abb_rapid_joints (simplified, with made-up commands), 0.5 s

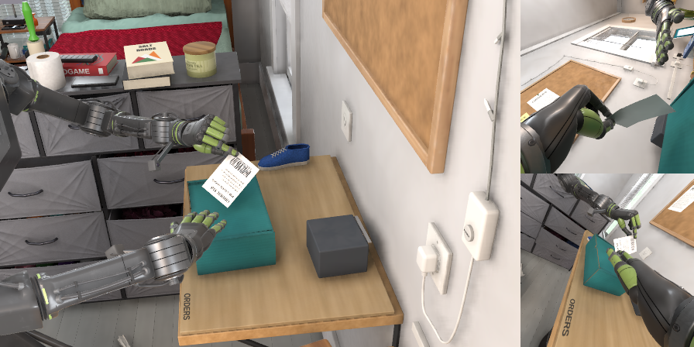R joints 63 57 -69 86 128 -55 -71, 509 -201 114, 10 33 -94, 19 92 35, 29, tips 56 104 75, 27 143 97, 4 153 102, -17 145 97, -40 121 88. L joints 41 36 -49 100 -19 -3 39, 602 46 220, 86 -36 -35, -4 64 -77, 0, tips 15 -38 123, 17 -50 125, 7 -44 67, -10 -42 60, -22 -40 54. Torso joints 425. Base. Camera 606 -1096 836, 4 86 -51, 100 -7 -4
T_ROB_R: MoveAbsJ [62.6,57.2,-68.6,85.6,127.7,-55.4,-71.1], v10, fine, tool0;
T_ROB_R: g_MoveTo 29.4;
T_ROB_R: Set_thumb [55.9,103.8,74.5];
T_ROB_R: Set_index [27.0,143.2,96.6];
T_ROB_R: Set_middle [4.2,153.3,102.3];
T_ROB_R: Set_ring [-17.4,144.8,97.2];
T_ROB_R: Set_little [-39.5,120.6,88.2];
T_ROB_L: MoveAbsJ [40.9,35.9,-49.2,100.5,-18.9,-3.2,38.7], v10, fine, tool0;
T_ROB_L: g_MoveTo 0.0;
T_ROB_L: Set_thumb [15.4,-37.9,123.4];
T_ROB_L: Set_index [16.9,-49.9,124.8];
T_ROB_L: Set_middle [6.5,-43.9,66.7];
T_ROB_L: Set_ring [-9.7,-41.7,59.7];
T_ROB_L: Set_little [-21.5,-40.1,53.6];
Set_torso [425.0];
Set_base [0.0,0.0,0.0];

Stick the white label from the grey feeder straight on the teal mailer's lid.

T_ROB_R: MoveAbsJ [65.0,44.8,-69.3,66.2,128.4,-62.0,-79.3], v200, fine, tool0;
T_ROB_R: Set_thumb [56.2,103.5,74.4];
T_ROB_R: Set_index [27.1,143.2,96.5];
T_ROB_R: Set_middle [4.2,153.4,102.1];
T_ROB_R: Set_ring [-17.5,144.2,97.6];
T_ROB_R: Set_little [-39.9,122.5,85.4];
T_ROB_L: MoveAbsJ [27.7,21.2,-40.9,108.5,-35.0,-27.0,30.0], v150, fine, tool0;
T_ROB_L: Set_thumb [16.4,-40.8,122.4];
T_ROB_L: Set_index [17.0,-47.0,123.8];
T_ROB_L: Set_middle [6.6,-43.9,65.9];
T_ROB_L: Set_ring [-9.8,-41.7,59.8];
T_ROB_L: Set_little [-21.2,-40.1,53.5];
Set_base [0.1,0.0,0.0];
